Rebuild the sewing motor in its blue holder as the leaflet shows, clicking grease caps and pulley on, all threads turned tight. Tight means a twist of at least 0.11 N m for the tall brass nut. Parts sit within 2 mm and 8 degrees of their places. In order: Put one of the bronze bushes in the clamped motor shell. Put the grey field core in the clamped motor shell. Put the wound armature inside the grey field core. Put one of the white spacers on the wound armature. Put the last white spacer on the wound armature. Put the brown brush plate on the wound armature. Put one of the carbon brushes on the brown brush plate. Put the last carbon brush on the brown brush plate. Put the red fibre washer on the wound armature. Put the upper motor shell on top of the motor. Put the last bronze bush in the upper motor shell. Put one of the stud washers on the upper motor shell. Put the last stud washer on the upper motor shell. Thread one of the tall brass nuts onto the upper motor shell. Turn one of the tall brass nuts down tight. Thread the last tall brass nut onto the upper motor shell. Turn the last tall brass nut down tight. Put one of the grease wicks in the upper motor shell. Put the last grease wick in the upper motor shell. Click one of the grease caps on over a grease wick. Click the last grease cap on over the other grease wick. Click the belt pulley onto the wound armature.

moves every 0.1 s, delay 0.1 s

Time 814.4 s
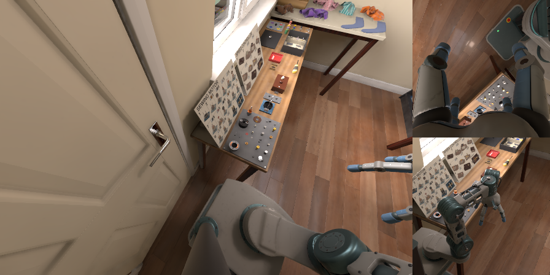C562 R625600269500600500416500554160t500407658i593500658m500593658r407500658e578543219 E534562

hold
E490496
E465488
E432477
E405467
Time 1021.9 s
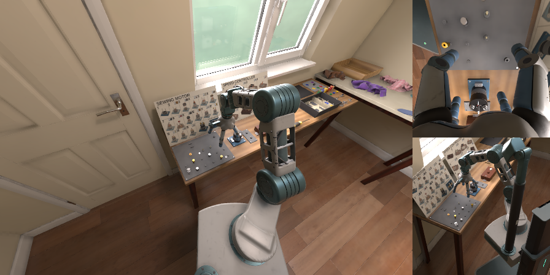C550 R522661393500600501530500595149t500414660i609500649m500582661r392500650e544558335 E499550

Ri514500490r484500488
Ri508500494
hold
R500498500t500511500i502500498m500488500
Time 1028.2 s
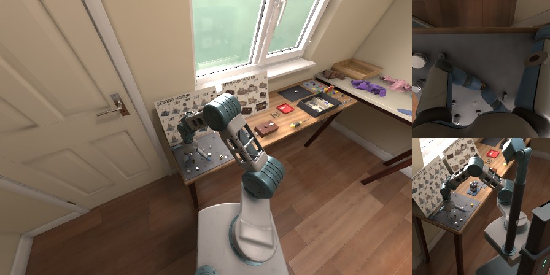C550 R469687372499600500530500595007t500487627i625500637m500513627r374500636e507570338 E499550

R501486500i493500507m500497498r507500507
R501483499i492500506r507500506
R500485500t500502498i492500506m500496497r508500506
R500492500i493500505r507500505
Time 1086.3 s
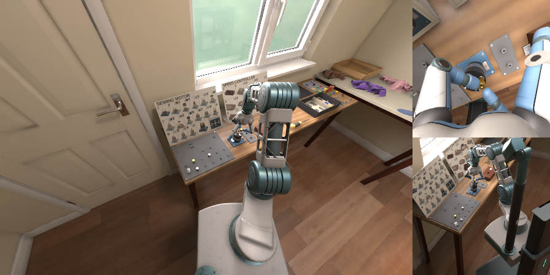C550 R552664406500600500582500443013t500484628i623500639m500516628r377500639e551561345 E499550

R500499500500446500500
R499500500500446500500e508504498
R500500500500446500500
R501500499500446501500
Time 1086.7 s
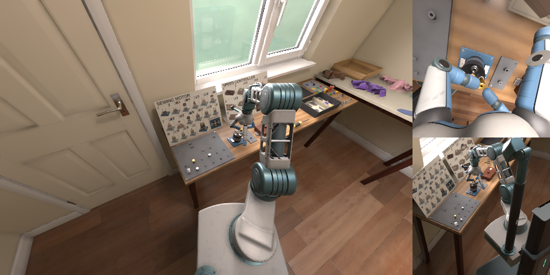C550 R552664406501600500599499510013t500484628i624500638m500516628r376500638e553562344 E499550

R500500500500446501500
R500500500500446500500
R500500500500446500500
R499500500500446500500
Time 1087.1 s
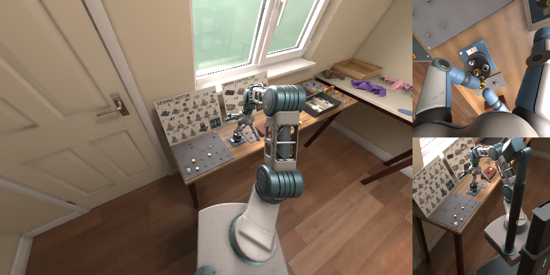C550 R552664406500600500553500585013t500484628i624500638m500516628r376500638e555563344 E499550

R500500500500446500500
R500500500500446500500
R501500500500446500500
R500500500500446500500
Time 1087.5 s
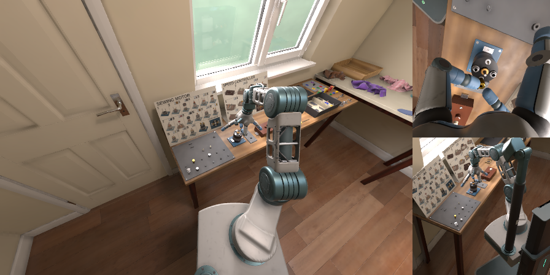C550 R552664406500600500486500599013t500484628i624500638m500516628r376500638e556564343 E499550

R500500500500446500500
R500500500500446500500
R500500500500446500500
R500500500500446500500e504504497
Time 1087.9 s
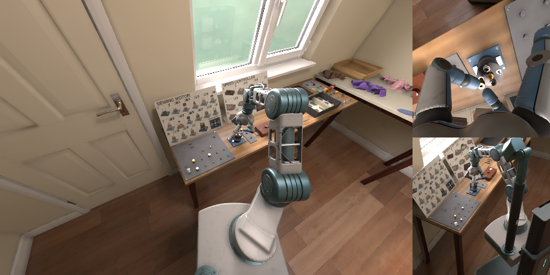C550 R552664406500600500419500558013t500484628i624500638m500516628r376500638e557565343 E499550

R499500500500446500500
R500499500501446500500
R500500500501446500500
R500500500500446500500
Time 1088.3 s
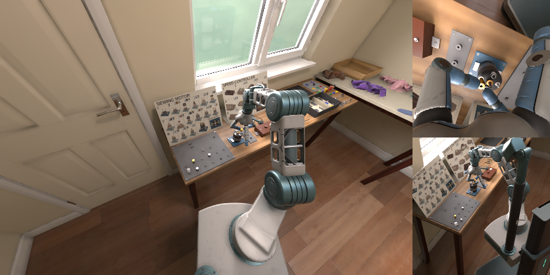C550 R552664406500600500402500482013t500484628i624500638m500516628r376500638e559566342 E499550

R500500500500447500500
R499500500500446500500
R500500500501448500500
R501500500501457500500
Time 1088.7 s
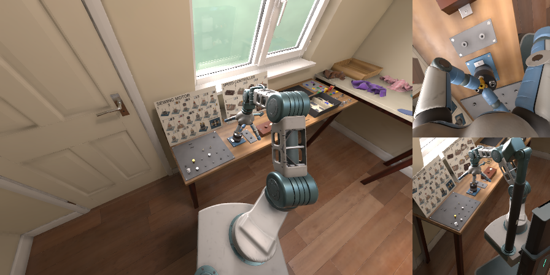C550 R552664406500600500445500417013t500484628i624500638m500516628r376500638e559567342 E499550

R500500500500468500500
R500500500500483500500
R500500500500494500500
hold
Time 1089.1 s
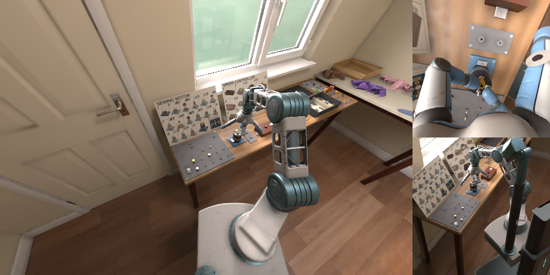C550 R552664406500600500491500400013t500484628i624500638m500516628r376500638e560568342 E499550

hold
R500501500500502500500t500505500m500495500
hold
Rt500505500m500495500
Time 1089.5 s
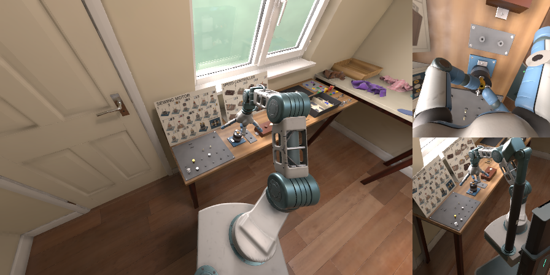C550 R552664406500600500490500401009t500486628i624500638m500514628r376500638e560568342 E499550

R500501500500503500500t500500499m500499499
R500501500500513500500t500502497i498500502m500496496r502500502e502503498
R500501500500524500500i496500504r505500505
R500501500500538500500i495500504r506500505
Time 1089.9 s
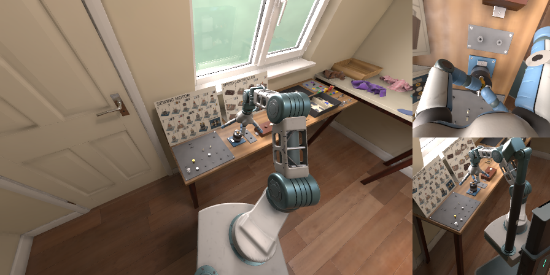C550 R552664406500600500477500403006t500487627i623500639m500513628r377500639e560568341 E499550

R500500500500549500500i493500505r503500503
R500500500500553500500i495500504r503500502
R500500500500554500500t500503498i495500504m500496497r504500503
R500500500499555500500i495500504m500495496r505500504
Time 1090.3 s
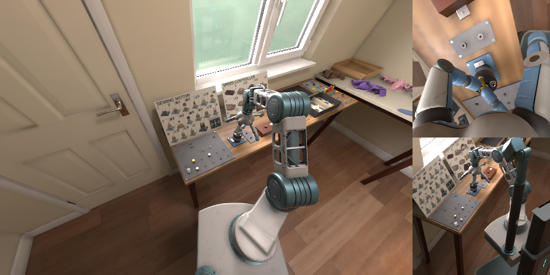C550 R552664406500600501426500433006t500487627i616500644m500513628r382500643e559567342 E499550

R500500500499554500500i493500505r507500505
R500500500500554500500t500504497i494500504m500494495r506500504
R500500500500554500500i494500504
R500500500500554500500t500505496i495500503m500493494r505500503
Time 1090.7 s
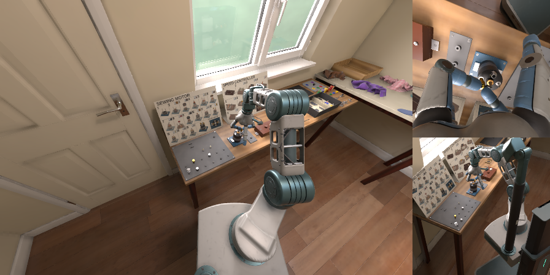C550 R552664406500600500400500508006t500487627i610500649m500513628r389500648e558566343 E499550

R500500500500554500500i495500503r506500504e499500501
R500500500500554500500i495500503m500492493r507500504
R500500500500554500500i495500503r506500503
R500500500500555500500
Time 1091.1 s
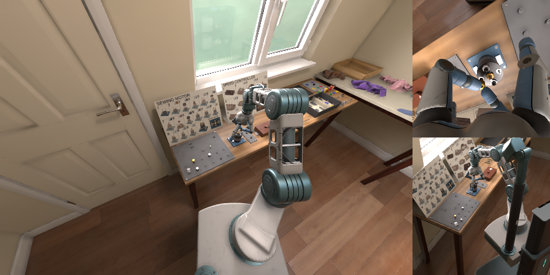C550 R552664406500600500444500583006t500488627i603500653m500513628r396500653e556564343 E499550

R500500500500555500500i497500501r505500502
R500500500500554500500
R500500500500554500500
R500500500500554500500i498500501r502500501
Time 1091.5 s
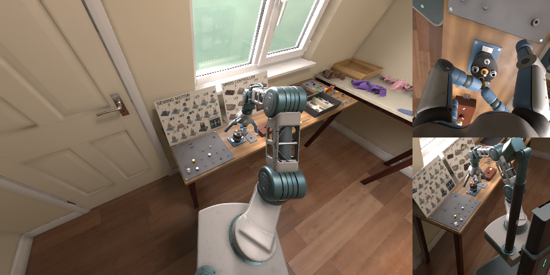C550 R552664406501600500522500598006t500488627i600500655m500513628r401500655e555563344 E499550

R500500500500554500500
R500500500500554500500e500499501
R500500500500554500500
R500500500500554500500
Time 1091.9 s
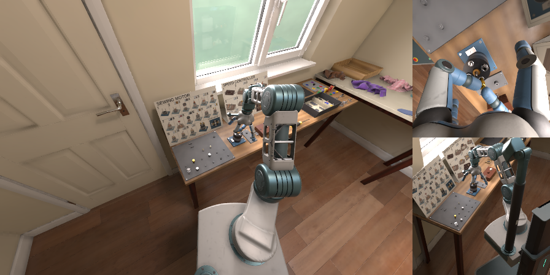C550 R552665406501600500580500560006t500488627i598500656m500513628r403500656e554563344 E499550

R500500500500555500500
R500500500501554500500
R500500500501554500500
R500500500500554500500
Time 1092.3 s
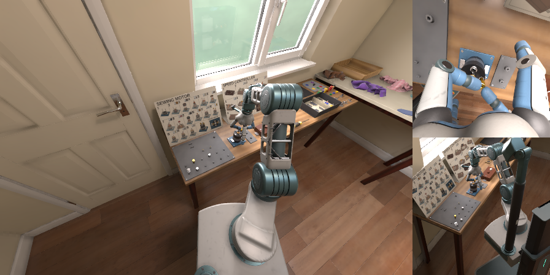C550 R552665406500600500597500475006t500488627i598500656m500513628r403500656e552562345 E499550

R500500500500554500500
R500500500500554500500
R500500500500553500500
R500500500500544500500
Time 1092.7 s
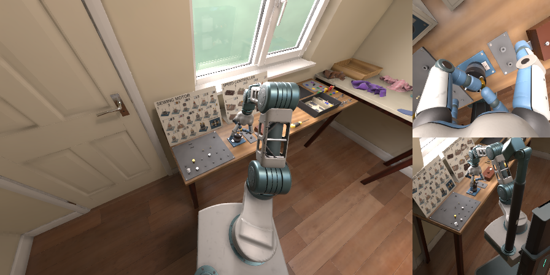C550 R552665406500600500557500418006t500488627i598500656m500513628r403500656e550561345 E499550

R500500500500532499500e499501500
R500500500500517499500
hold
hold
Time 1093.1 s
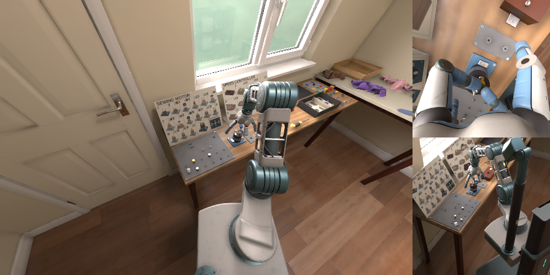C550 R552665406500600500511500401006t500488627i598500656m500513628r403500656e549561345 E499550

Rt500504496m500494495
Rt500501499m500498499
Rt500499500m500501500
Rt500497500m500504500
Rt500496500
Ri505500498r495500498
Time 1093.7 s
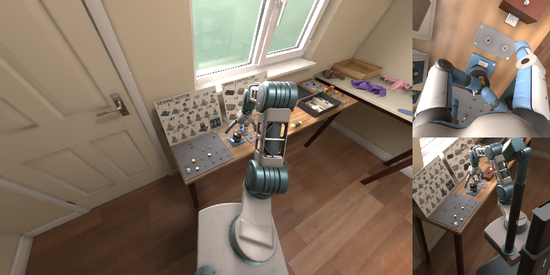C550 R552665406501600500511500401008t500486627i598500656m500514628r403500656e549561345 E499550

R500500500500498501500i515500492r484500491
R500499500500489500500i516500490r482500489
R501499500500477500500i513500492r484500489
R500499500500462500500i508500494r488500491
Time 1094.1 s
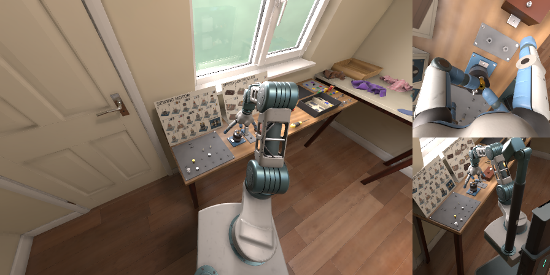C550 R552665406500600500518500402014t500483627i610500650m500517628r390500649e549561345 E499550

R501500500500451500500i506500495r492500493
R500500500500446500500i506500495r494500495
R500500500500445500500i505500495
R500500500500445500500i505500495
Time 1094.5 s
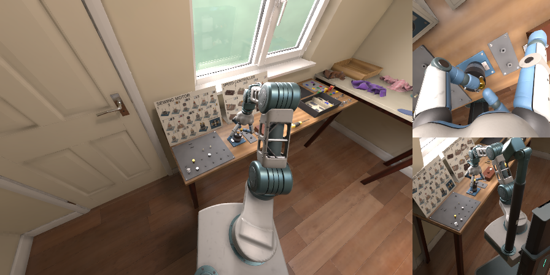C550 R552664406500600500575500434014t500483627i619500643m500517628r378500640e551561345 E499550

R500500500500446500500
R500500500500446500500
R500500500500446500500
R501500500500446500500
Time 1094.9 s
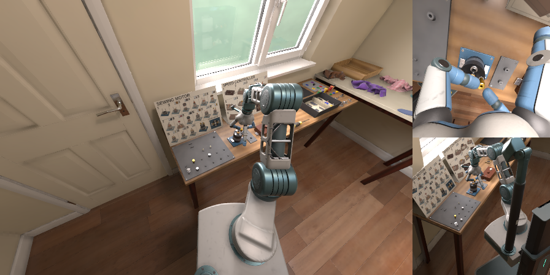C550 R552664406500600500598500519014t500483628i624500638m500517628r376500638e553562344 E499550

R500500500500445500500
R500500500500445500500e507504498
R500500500500446500500
R500500499500446500500
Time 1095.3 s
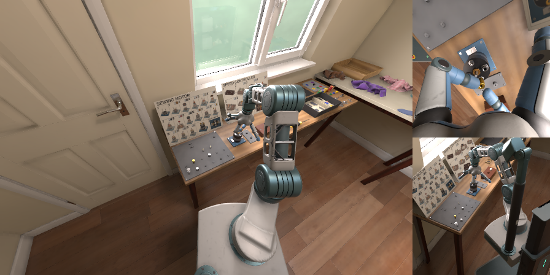C550 R552664406500600500562499578014t500483627i624500638m500517628r376500638e555563344 E499550

R499500500500446500500
R500500500499446500500
R501500500500446500500
R500500500500445500500
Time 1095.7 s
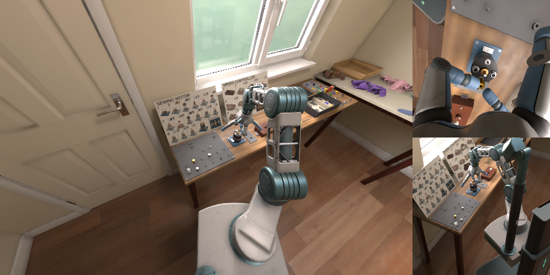C550 R552664406500600500487500599014t500483627i624500638m500517628r376500638e556564343 E499550

R500499500500445500500
R500500500500446500500
R500500500500446500500
R499500500500446500500
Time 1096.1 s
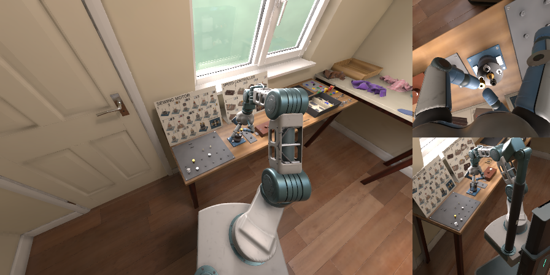C550 R552664406500600500419500559014t500483627i624500638m500517628r376500638e557565343 E499550

R500500500500446500500e504504497
R500500500500445500500
R500500499500445500500
R499500500501446500500
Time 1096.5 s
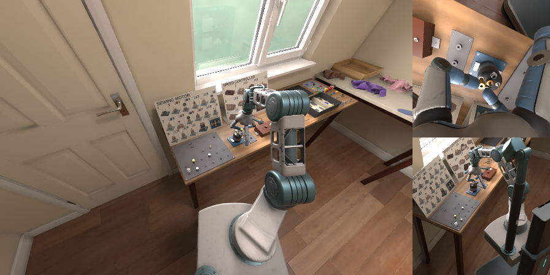C550 R552664406500600500402500482014t500483627i624500638m500517628r376500638e558567343 E499550

R500500500501446500500
R501499500500446500500
R500500500500448500500
R500500500500456500500
